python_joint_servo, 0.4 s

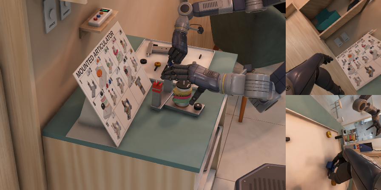R joints 39 59 -76 45 107 -71 -134, 596 -202 19, 46 22 -86, -42 91 0, 13, tips 15 27 124, 16 66 125, 6 44 74, -10 40 66, -22 39 60. L joints 9 38 50 101 45 -94 -57, 532 386 278, 65 -18 -74, -71 19 -68, 96, tips 15 12 123, 21 -106 124, 4 -106 125, -13 -107 122, -28 -104 102. Torso joints 559. Base. Camera 493 1594 1054, 10 -82 -56, -99 -14 3
right.servo_j([0.688, 1.033, -1.330, 0.781, 1.869, -1.235, -2.339])
right.gripper.move(0.013)
right.move_thumb(0.015, 0.027, 0.124)
right.move_index(0.016, 0.066, 0.125)
right.move_middle(0.006, 0.044, 0.074)
right.move_ring(-0.010, 0.040, 0.066)
right.move_little(-0.022, 0.039, 0.060)
left.servo_j([0.162, 0.671, 0.870, 1.771, 0.794, -1.637, -0.990])
left.gripper.move(0.096)
left.move_thumb(0.015, 0.012, 0.123)
left.move_index(0.021, -0.106, 0.124)
left.move_middle(0.004, -0.106, 0.125)
left.move_ring(-0.013, -0.107, 0.122)
left.move_little(-0.028, -0.104, 0.102)
torso.move(0.559)
base.move(0.000, 0.000, 0.000)

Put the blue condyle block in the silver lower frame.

right.gripper.move(0.009)
right.move_index(0.016, 0.063, 0.126)
right.move_ring(-0.010, 0.041, 0.066)
right.move_little(-0.021, 0.039, 0.060)
